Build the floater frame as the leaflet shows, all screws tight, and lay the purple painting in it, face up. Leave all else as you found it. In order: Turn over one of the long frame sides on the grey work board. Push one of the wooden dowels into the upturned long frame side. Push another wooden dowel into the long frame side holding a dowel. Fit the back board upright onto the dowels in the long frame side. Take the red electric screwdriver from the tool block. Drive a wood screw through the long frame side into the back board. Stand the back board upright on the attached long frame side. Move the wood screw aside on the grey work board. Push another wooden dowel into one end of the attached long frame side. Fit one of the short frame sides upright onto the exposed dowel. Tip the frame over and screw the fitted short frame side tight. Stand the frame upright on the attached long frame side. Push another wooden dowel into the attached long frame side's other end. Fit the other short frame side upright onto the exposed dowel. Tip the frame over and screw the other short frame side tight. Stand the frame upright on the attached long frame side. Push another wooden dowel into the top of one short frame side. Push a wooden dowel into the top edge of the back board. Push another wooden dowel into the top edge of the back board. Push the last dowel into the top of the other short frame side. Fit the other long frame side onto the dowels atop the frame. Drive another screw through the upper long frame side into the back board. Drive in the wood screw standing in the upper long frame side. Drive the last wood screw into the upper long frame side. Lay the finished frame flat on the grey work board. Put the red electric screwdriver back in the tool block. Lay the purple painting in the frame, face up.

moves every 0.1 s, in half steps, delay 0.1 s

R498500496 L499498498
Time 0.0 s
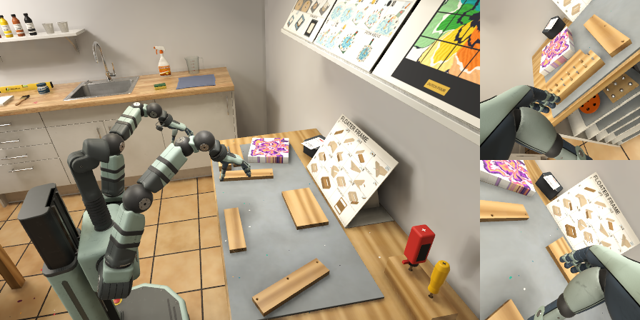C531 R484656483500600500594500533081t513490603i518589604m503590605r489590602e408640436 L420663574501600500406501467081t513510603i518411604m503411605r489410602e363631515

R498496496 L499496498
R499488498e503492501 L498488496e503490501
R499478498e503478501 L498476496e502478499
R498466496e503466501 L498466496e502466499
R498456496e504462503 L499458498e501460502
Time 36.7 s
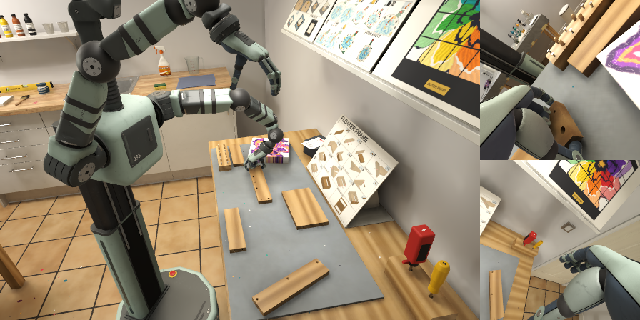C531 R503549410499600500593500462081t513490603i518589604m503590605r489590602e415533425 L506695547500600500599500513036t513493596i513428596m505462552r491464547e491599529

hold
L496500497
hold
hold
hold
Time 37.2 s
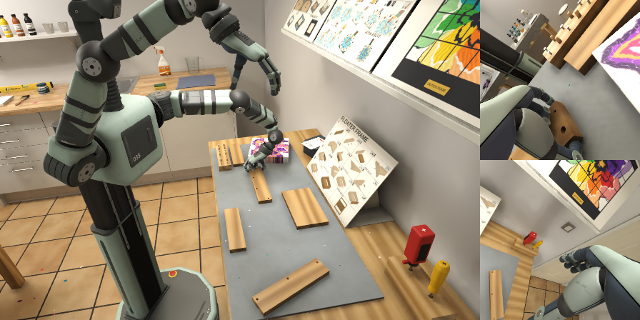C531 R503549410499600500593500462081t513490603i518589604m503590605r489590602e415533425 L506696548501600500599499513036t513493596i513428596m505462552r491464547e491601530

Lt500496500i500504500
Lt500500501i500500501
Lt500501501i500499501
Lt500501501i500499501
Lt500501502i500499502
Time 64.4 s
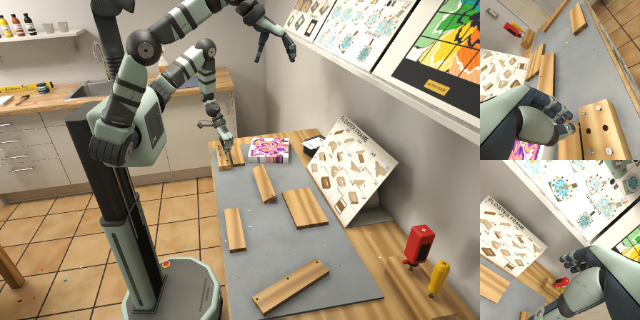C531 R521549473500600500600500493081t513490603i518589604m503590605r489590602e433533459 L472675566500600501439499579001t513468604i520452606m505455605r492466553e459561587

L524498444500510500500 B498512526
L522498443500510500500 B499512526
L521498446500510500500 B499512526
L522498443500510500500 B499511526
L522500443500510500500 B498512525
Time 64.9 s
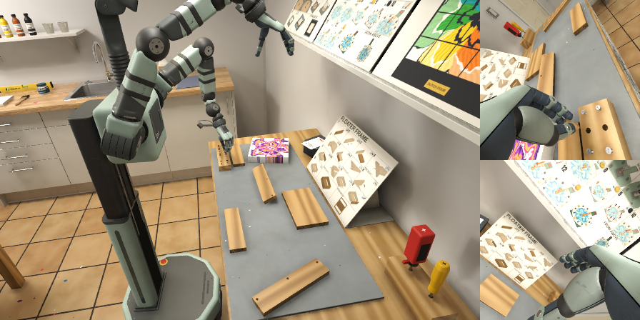C531 R522549492500600499600500503081t513490603i518589604m503590605r489590602e436533470 L472675566499600501438499579001t513468604i520452606m505455605r492466554e456560590

L522498443499510498500 B498511525
L521498446499510498500 B499511525
L521498446502510499500 B499511526
L522498445502510499500 B499512525
L522498447500510500500 B498511524
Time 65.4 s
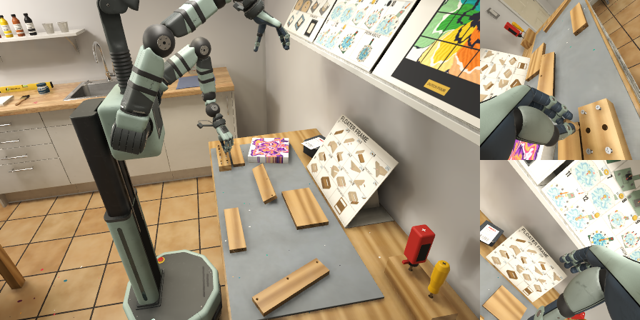C531 R522549511500600500599500512081t513490603i518589604m503590605r489590602e438533481 L472675566500600501438500579001t513468604i520452606m505455605r492466554e453560592

L520498448500510500500 B499511524
L518498449500510500500 B499510524
L518500449500510500500 B499510523
L519500451500508500500 B498510522
L519498451500508500500 B499510522
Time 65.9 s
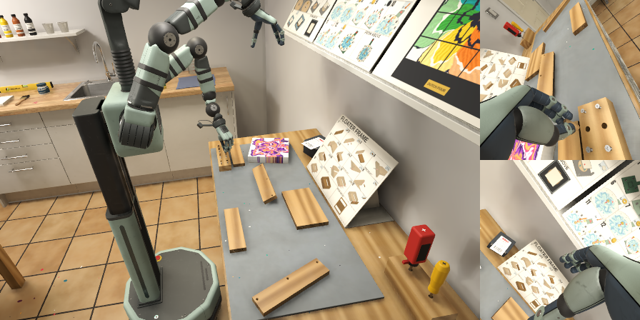C531 R520549529500600499598500521081t513490603i518589604m503590605r489590602e439533491 L472675566500600500439499579001t513468604i520452606m505455605r492466554e448560593

L519498456500508500500 B499509521
L517498457500508500500 B499509520
L516500457500508500500 B499509519
L514500458500508500500 B499509518
L516498462499506498500 B499508518
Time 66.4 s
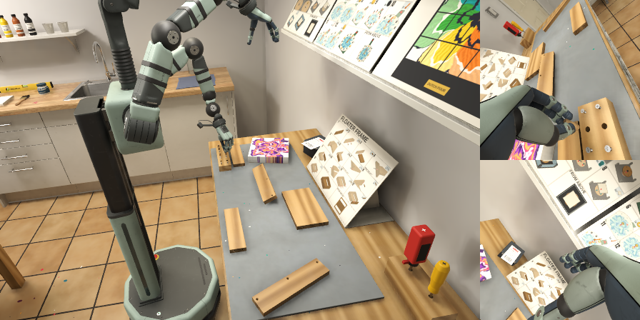C531 R517549544500600499596500528081t513490603i518589604m503590605r489590602e439533500 L472675566499600500438499579001t513468604i520452606m505455605r492466554e444561594

L514498463502506499500 B499507517
L513498466502506499500 B499507516
L512498468500506500500 B499507514
L512498471500506500500 B500506513
L511498474500506500500 B500505512
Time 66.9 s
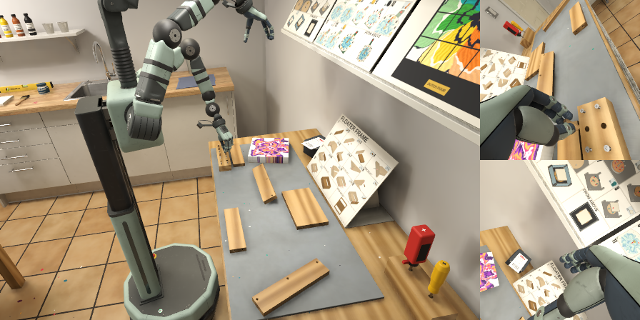C531 R514549555500600499594500534081t513490603i518589604m503590605r489590602e438533508 L472675566500600501438499579001t513468604i520452606m505455605r492466554e440561595

L509500475500504500500 B500505512
L508500477500504500500 B499505511
L506498478 B499504509
L504498482499502498500 B499503507
L505498484499502498500 B500503507
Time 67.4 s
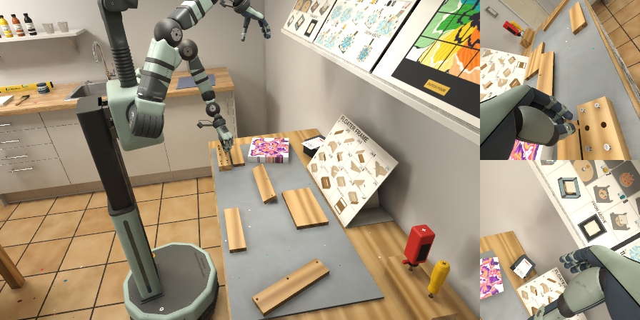C531 R511549563500600499593501538081t513490603i518589604m503590605r489590602e438533512 L472675567499600500438499579001t513468604i520452606m505455605r492466554e437562595

L504498486500502500500 B500503506
L504500491500502500500 B500502504
L502500495 B500501503
L499498494
hold
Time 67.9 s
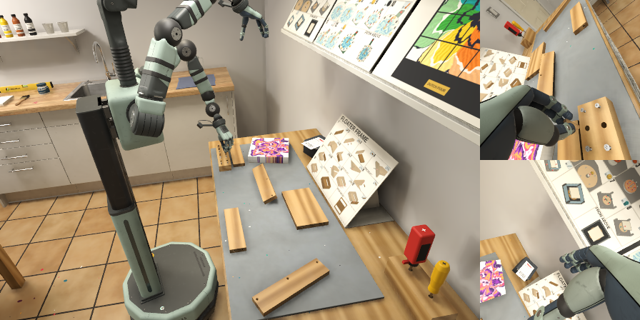C531 R510549567500600499592501539081t513490603i518589604m503590605r489590602e437533515 L472675567500600500438500579001t513468604i520452606m505455605r492466554e436563596

hold
hold
hold
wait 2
Ri499500500m500492500r500497501
Ri497500500m500471494r500480499
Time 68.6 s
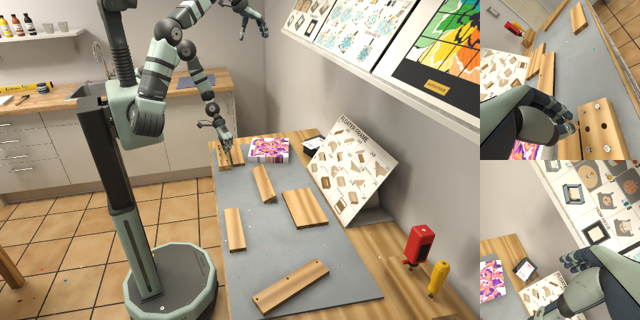C531 R510549567500600499592500539081t513490603i518589604m503590605r489590602e437533515 L472675566500600500438500578001t513468604i520452606m505455605r492466554e436563596

Ri496500500m501453476r501451484
Ri496500500m502457464r502449462
Rm502476467r502466457
hold
Rm500498492
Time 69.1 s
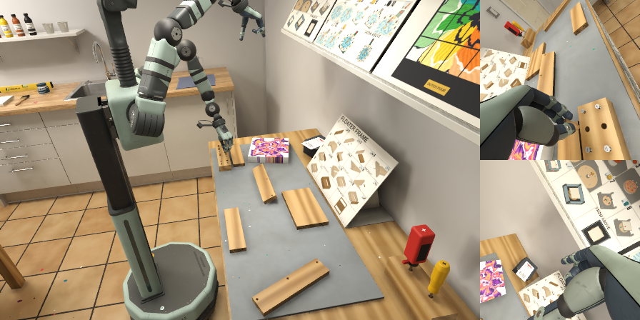C531 R510549567500600500592500539061t513490603i513588604m505538573r491534570e437533515 L472675566500600500438500578001t513468604i520452606m505455605r492466554e436563596

Rm500499495r500500495
R497508495t500502501i500497501r500501497
R498530480501502497500t500505501i500495501m500500498
R501556463502504495500i500495501
R500578450502506492500t500505501i500496499
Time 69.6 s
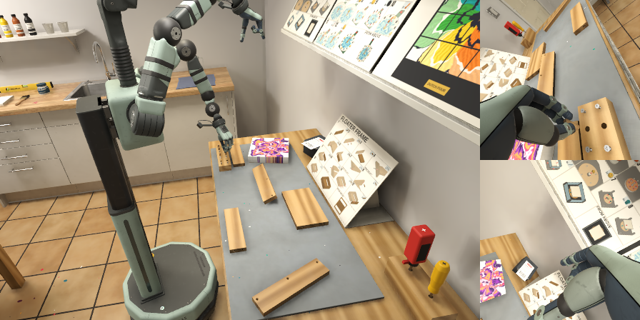C531 R510552566500600500592500539057t513491604i513585605m505536563r491534556e437531511 L472675566500600500438500578001t513468604i520452606m505455605r492466554e436563596

R499592444502506492500
R500598441502504492500
R501600443501504490500
R500598445501504490500t500502499
R499598448502506492500t500503501i500494501m500500499r500500499e534516436
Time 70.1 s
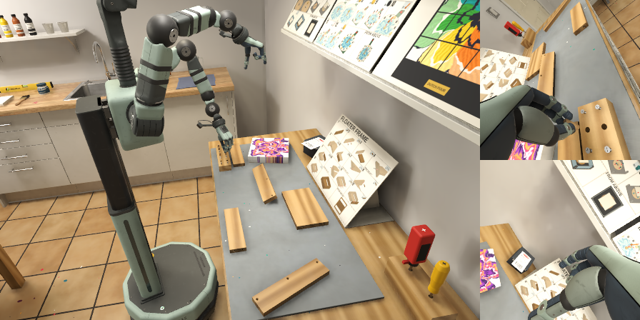C531 R511575552508600502593492535050t513496605i513580604m505536563r491534556e440527487 L472675566500600500438500578001t513468604i520452606m505455605r492466554e436563596

R498596446502506492500t500497499i499500500e542524443
R499598444501506490500t500500499i500501500e540524451
R501598443501506490500t500509501i500492501
R500598445503506489500t500522501i501479500m500500498r500500498
R500598445502506492500t500499499i500502500m500500501r500500501
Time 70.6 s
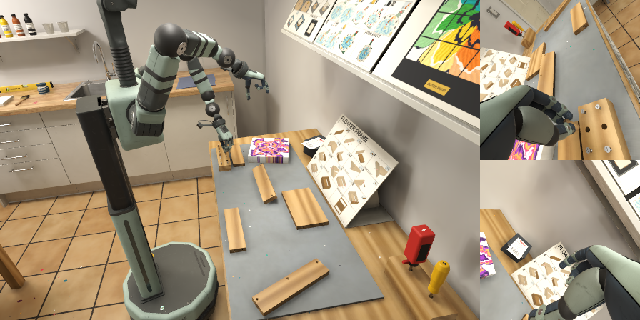C531 R512601538517599503594483530046t513499605i513578605m505536562r491534555e448532473 L472675566500600500438500578001t513468604i520452606m505455605r492466554e436563596

R501596447502504492500i500510499r500500501
R501596447501504490500
R500596445501506490500
R500596445501506490500
R500596445503506489500e558562480
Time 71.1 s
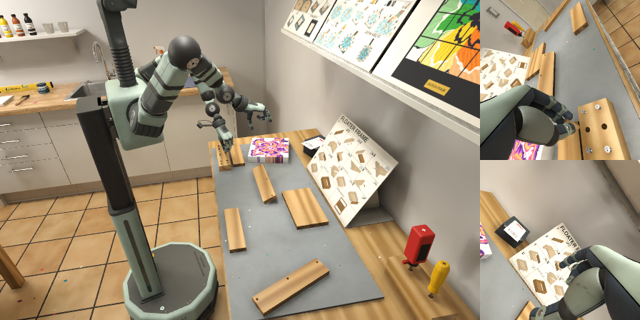C531 R513627523525597505594475525047t513498604i513580605m505536563r491534555e458540467 L472675566500600500438500578001t513468604i520452606m505455605r492466554e436563596

R500598445503506489500e557568479
R500598445502504492500e551576468
R500592450502504492500e542586448
R499588453504504491500
R499574460502504492500e512598421
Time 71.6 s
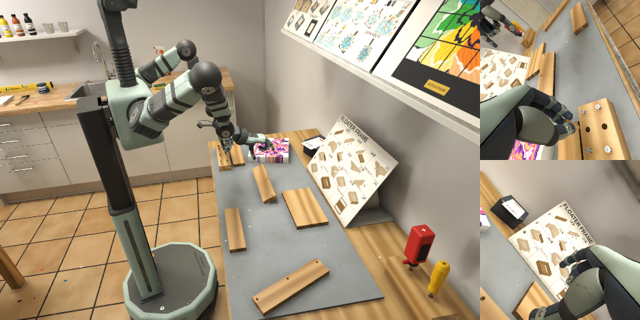C531 R513652509533594506592467520048t513498604i513580605m505536563r491534555e471558459 L472675566500600500438500578001t513468604i520452606m505455605r492466554e436563596

R497558465501504493500e503586439
R498550471501502493500e507574467
R499550473501502493500e518570491
R502556470502502492500e522582504
R503562464502502492500e520586507
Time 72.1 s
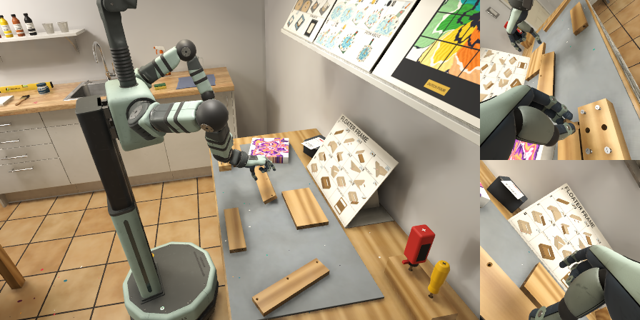C531 R513669500538592505591462516048t513498604i513580605m505536563r491534555e474580446 L472675566500600500438500578001t513468604i520452606m505455605r492466554e436563596

R502562462502502492500e516580517
R501554468504502491500e517570523
R497542477503502494500e511550521
R497520490e505526509
hold
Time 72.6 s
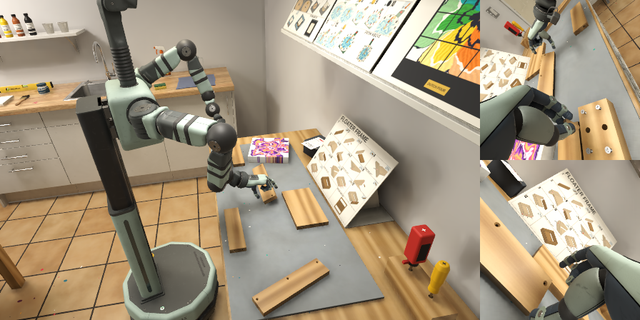C531 R514684491543590506589457513048t513498604i513580605m505536563r491534555e478599450 L472675566500600500438500578001t513468604i520452606m505455605r492466554e436562596

hold
hold
hold
hold
R494496501
hold
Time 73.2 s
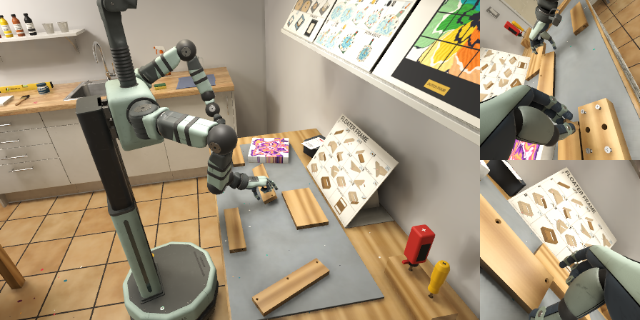C531 R515685490543590506589456513048t513498604i513580605m505536563r491534555e478600450 L472675566500600500438500578001t513468604i520452606m505455605r492466554e436563596

hold
R496498502
hold
R496500502t500501499i500499498
R496506505t500504496i500497496
R496512509500502500500t500512501i500488501m500500499r500500499
R500520509t500500499i500500499r500499500
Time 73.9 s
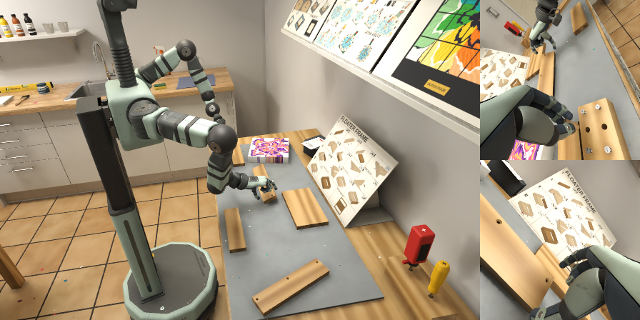C531 R514685491543590506589456513046t513499603i513578603m505536563r491534555e478600450 L472675566500600500438500578001t513468604i520452606m505455605r492466554e436563596

R504524507500502500500t500502499i500499500r500499500
R506522506t501514497i501487497m500500498r500500499
R505518504t500498498i500503498m500500501r500501500
R504514503t500501500i500498500m500500501
R503510501t500498500i500502500m500500499r500500499
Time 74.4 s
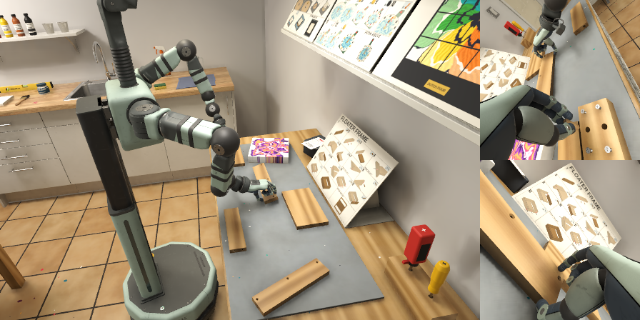C531 R516691493543590506589456511030t513510601i513568602m505536561r491534555e480604454 L472675566500600500438500578001t513468604i520452606m505455605r492466554e436563596

Rt500503500i500496500r500500497
Rt500503500i500496500m500500497
Rt500499500i500499500m500500497r500500498
hold
hold
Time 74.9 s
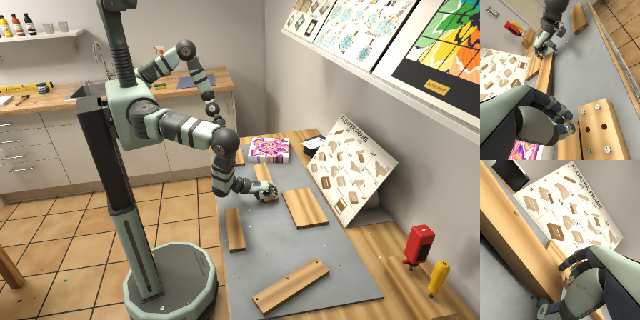C531 R517692493543590506589456511032t513509601i513572602m505536559r491534552e480605454 L472675566500600500438500578001t513468604i520452606m505455605r492466554e436563596

R495496498
R493492499
R491486500m500500501
R488482499t500501500
R488482499t500502500i500498500m500501500
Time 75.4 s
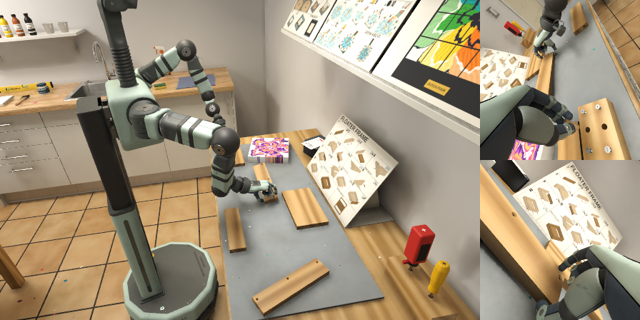C531 R516691492543590506589456511034t513508601i513571602m505536558r491534552e480604454 L472675566500600500438500578001t513468604i520452606m505455605r492466554e436563596

R491488500t500503500i500497500m500500499r500501499
Rt500503500i500496500
Rt500503499m500500499
Rt499491498i500508498m500500505r500499504
Rt500494501i500505499m500500504
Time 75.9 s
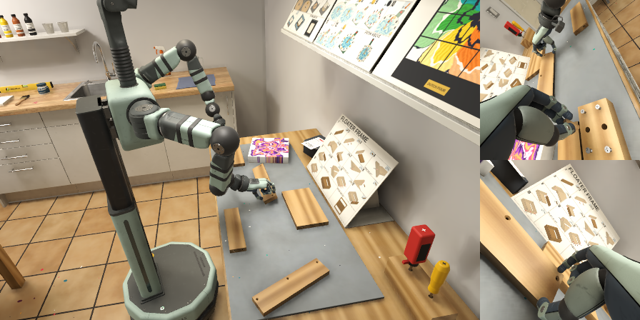C531 R515689492543590506589456511028t513511601i513567602m505537558r491535551e480603453 L472675566500600500438500578001t513468604i520452606m505455605r492466554e436563596

Rt500504501i501494498m500500502r500499502
Rt501519499i501481496m500500497r500500498
Rt498496497i500506499m500500501r500500501
Ri499513500
hold
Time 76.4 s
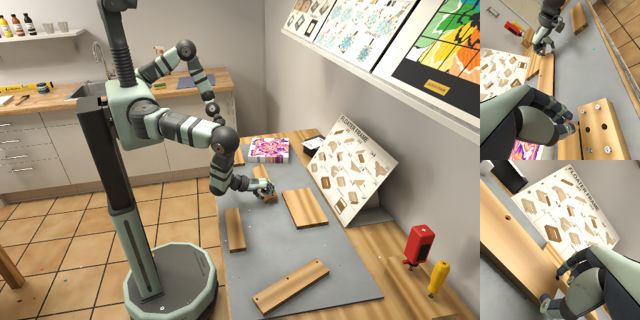C531 R515689492543590506589456511020t513516601i513561599m505536559r491534553e480603453 L472675566500600500438500578001t513468604i520452606m505455605r492466554e436563596

Rt501494498i500503497
Rt501501497i500499498
Rt502509499i501491500m500500499r500500499
Rt500502497i500500498m500500501r501500500
Rt500506500i500494499m500500499r500500499
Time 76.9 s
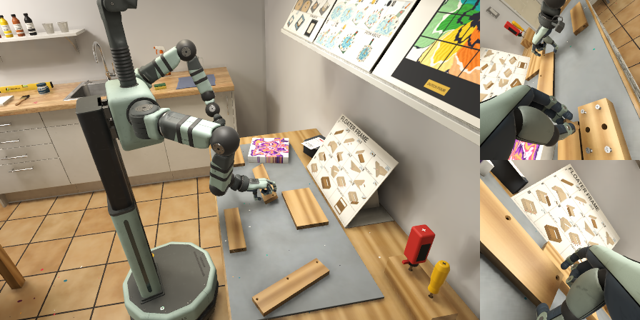C531 R515689492543590506589456511037t512505597i513573598m505537562r491534555e480603453 L472675566500600500438500578001t513468604i520452606m505455605r492466554e436563596

Rt501512498i501488497m500500497r500500498
Rt500497499i500503499m500500501r500500501
Rm500500501r500500501
Rm500500502
Rt500494502i500506502
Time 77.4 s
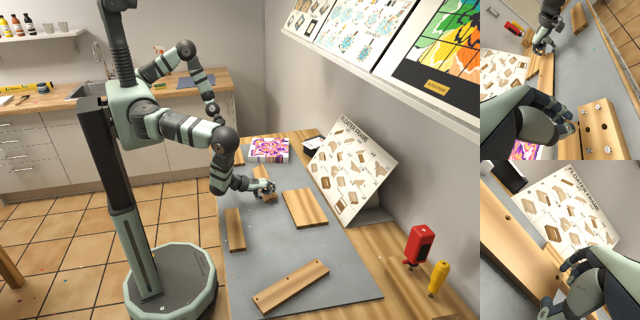C531 R515689492543590506589456511032t513509596i513570596m505536562r492534555e480603453 L472675566500600500438500578001t513468604i520452606m505455605r492466554e436563596

Rt500496503i500504504
Rt500497503
Rt500498502
hold
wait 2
R501506502
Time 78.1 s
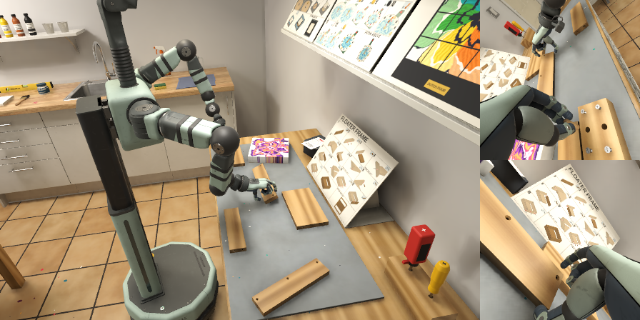C531 R515689492543590506589456511043t513502599i513577600m505536562r492534555e480603453 L472675566500600500438500578001t513468604i520452606m505455605r492466554e436563596

R505514502
R507516501501498497500
R504514500
R500508500500500500500
hold
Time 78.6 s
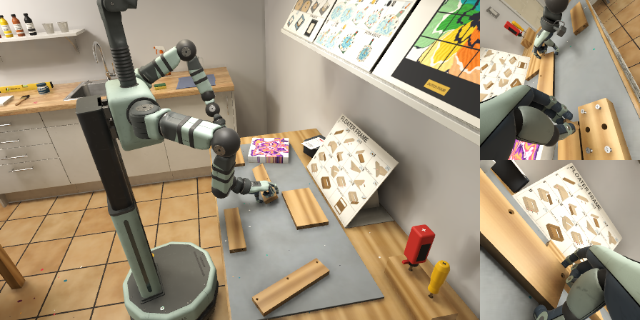C531 R517692492544590506589455512042t512502599i513577600m505536562r492534555e480605455 L472675566500600500438500578001t513468604i520452606m505455605r492466554e436563596

R498502501
hold
Rt501498501
R500500500
R503500501t501501498i500498498
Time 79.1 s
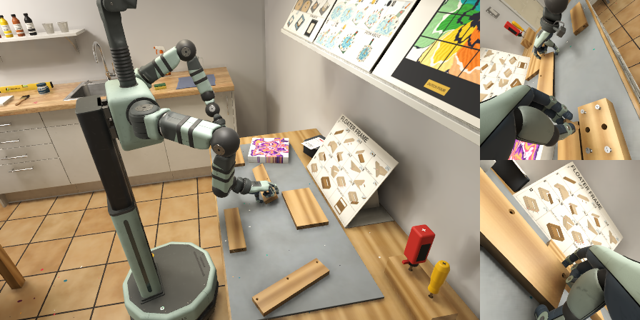C531 R517692492543590506589456512042t512502599i513577600m505536562r492534555e480604454 L472675566500600500438500578001t513468604i520452606m505455605r492466554e436563596

Rt501505494i500495494
R501502502
R498502501t500504495i500496494
R496502500t500501502i500498501
Rt499504503i500494502m500500498r500500498
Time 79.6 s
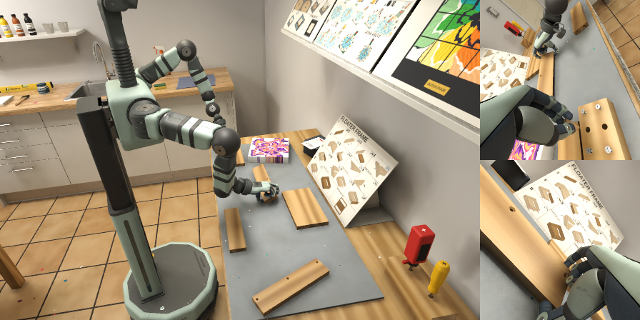C531 R518693492544590506589456512036t513506593i513573594m505536562r492534555e480605454 L472675566500600500438500578001t513468604i520452606m505455605r492466554e436563596

Rt500508503i501491502m500500497
Ri501490500r500500497
Rt501509499i501490499m500500497
Rm500500497r500500498
Rr500500498
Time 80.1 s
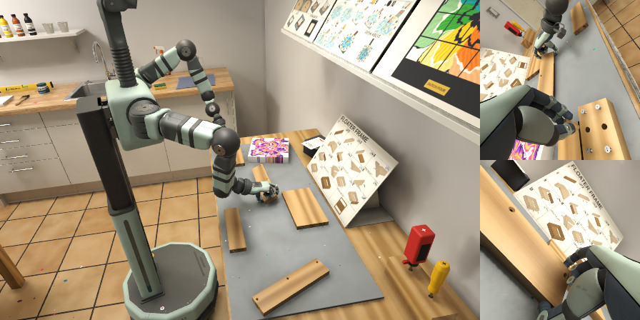C531 R518693492544590506589456512035t513507596i513573596m505537559r492534552e480605455 L472675566500600500438500578001t513468604i520452606m505455605r492466554e436563596

Rm500500497r500500498
hold
R494490501i501489498m500500498r500500498
R487478500m500500498r500500498
R479462500500500500500t500509499
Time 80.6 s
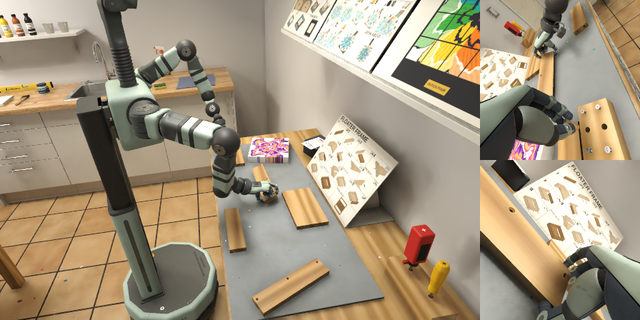C531 R517692492544590506589456512035t513507596i513572596m505537555r492534550e480605454 L472675566500600500438500578001t513468604i520452606m505455605r492466554e436563596

R477450499m500501498r500501498
R477444499498500505500t500510499i501490499
R479442500497498511500
R484444504499498514500
R485448506501498518500r500501500e458408457
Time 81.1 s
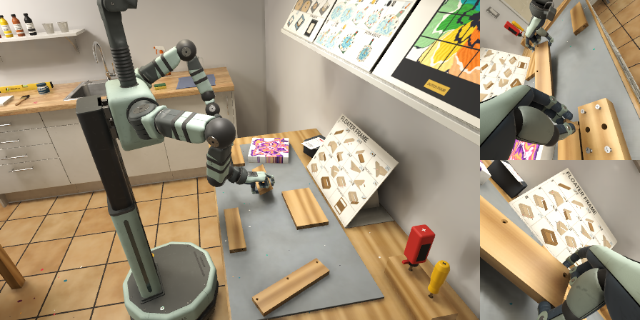C531 R513679492539592505591461513036t513506596i513572596m505538553r492535547e477594448 L472675566500600500438500578001t513468604i520452606m505455605r492466554e436563596

R488452507499500519500e466406480
R493450504497500520500e477402512
R501448502494500519500e487400539
R508446502494500522500
R513442507494502523500
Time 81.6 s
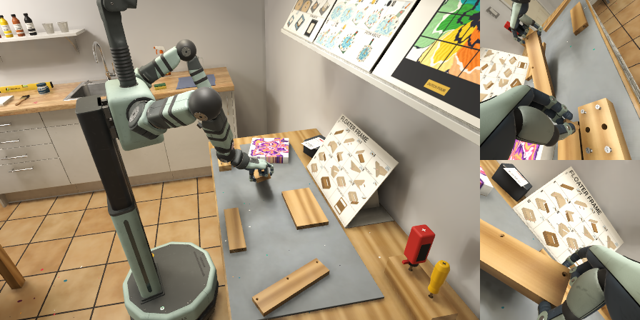C531 R511667494523597504596477515036t513506596i513572596m505538553r492536547e469569446 L472675566500600500438500578001t513468604i520452606m505455605r492466554e436563596

R518438508495502525500
R520438512495502525500
R518434517495500521500
R512434526496500514500e477458528
R502438538498500508500e483470523
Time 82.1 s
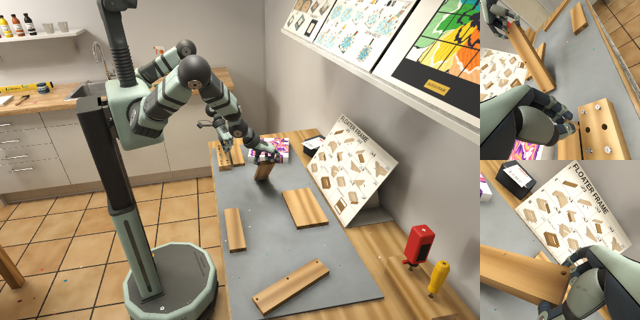C531 R516651497503600501599497515036t513506596i513572596m505538553r492536547e463550456 L472675566500600500438500578001t513468604i520452606m505455605r492466554e436563596

R494448551
R489460563
R485472569
R485476574
R485478574
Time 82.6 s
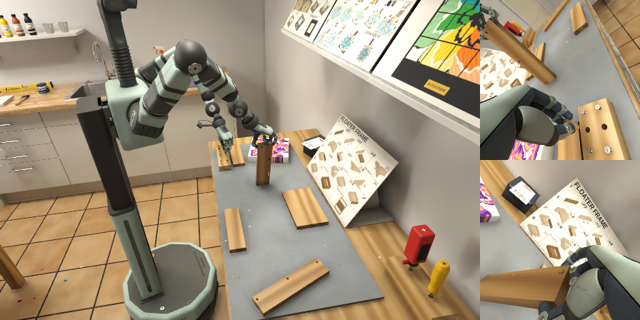C531 R514641511500600500599500515036t512506596i513572596m505538553r492536547e460543467 L472675566500600500438500578001t513468604i520452606m505455605r492466554e436563596

R488480566
R489484551
R491488534
R494492514
hold
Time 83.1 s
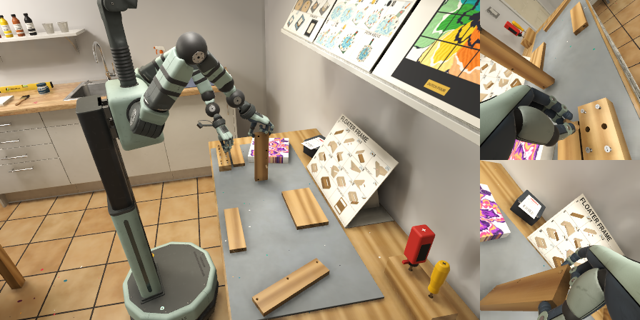C531 R513637525500600500599500515036t512506596i513572596m505538553r492536547e460539481 L472675566500600500438500578001t513468604i520452606m505455605r492466554e436563596

hold
R497498499
hold
R496498502500498500500t502510499
R497496506502490499500
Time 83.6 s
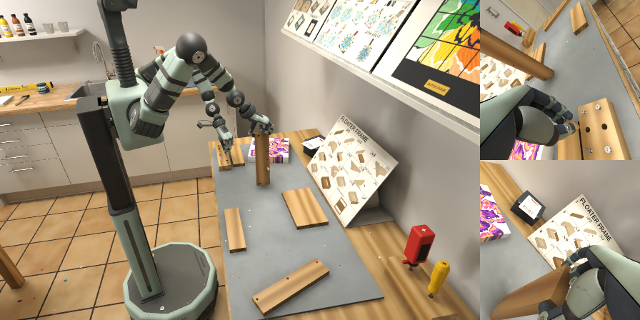C531 R513637525500600500599500515036t512506596i513572596m505538553r492536547e460539481 L472675566500600500438500578001t513468604i520452606m505455605r492466554e436563596

R494496510502480499500
R493496513500470500500
R494498514500462500500
R496496518500460500500
R494496519500460500500
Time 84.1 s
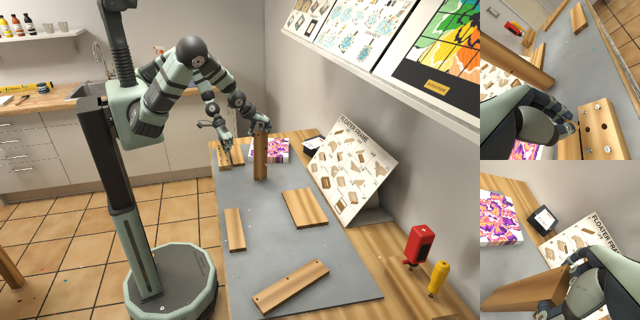C531 R512637528500600500593500538036t514506596i513572596m505538553r492536547e461541475 L472675566500600500438500578001t513468604i520452606m505455605r492466554e436563596

R493496520500460500500
R492498518500460500500
R492498518500460500500
R492498518500462500500
R494496519502462499500
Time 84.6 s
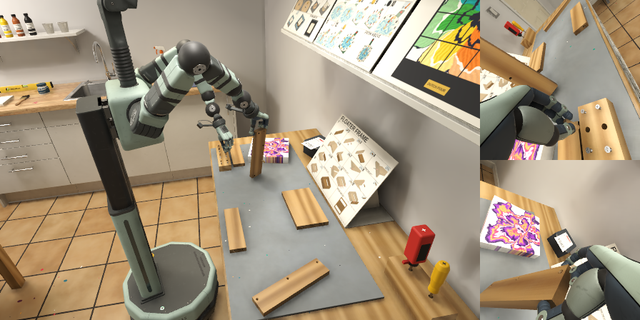C531 R511637532500600500573500568036t514506596i513572596m505538553r492536547e462544469 L472675566500600500438500578001t513468604i520452606m505455605r492466554e436563596

R494496519502460499500
R493496520500460500500e517520493
R492496518501460502500e517520498
R492496518501462502500e516516505
R493496517500462500500
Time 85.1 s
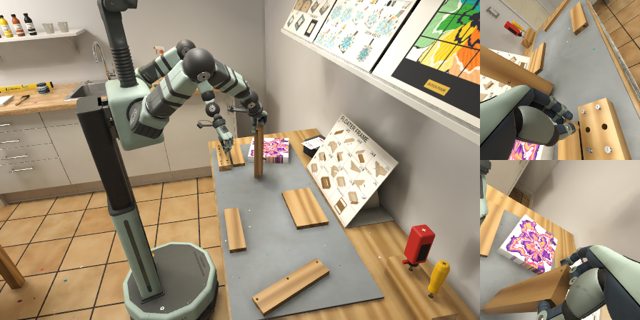C531 R510637537499600501544500590036t514506596i513572596m505538553r492536547e466548467 L472675566500600500438500578001t513468604i520452606m505455605r492466554e436563596

R493496520500460500500
R493498520500460500500
R492498518500462500500
R492496518500462500500t499510499
R492496518500460500500
